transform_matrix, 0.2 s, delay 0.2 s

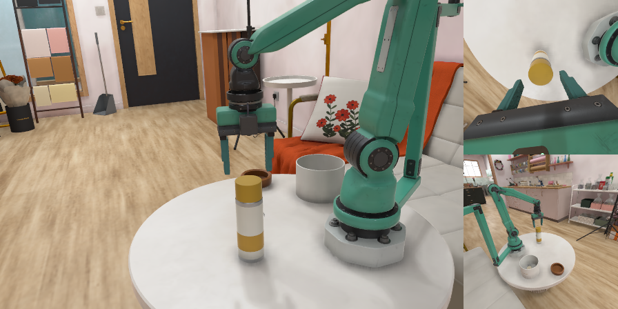R 180 181 662, 0 0 -100, -71 -71 0, 74. Camera -251 732 931, 61 -72 -33, -77 -64 -5
matrix: 0.708 -0.707 -0.001 0.180 -0.707 -0.708 -0.001 0.181 0.000 0.001 -1.000 0.662; gripper: 0.074

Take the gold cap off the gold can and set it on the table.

matrix: 0.708 -0.706 -0.001 0.180 -0.706 -0.708 -0.001 0.181 0.000 0.002 -1.000 0.622; gripper: 0.071
